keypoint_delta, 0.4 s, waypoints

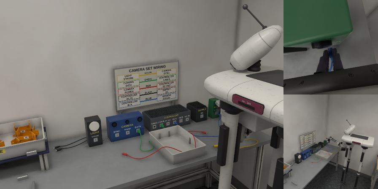R 565 780 1817, -17 90 40, 92 -1 40, 11. Base. Camera 838, -1 32 95, 100 3 0

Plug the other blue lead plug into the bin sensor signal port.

R494501512511499506490500497 B500500500
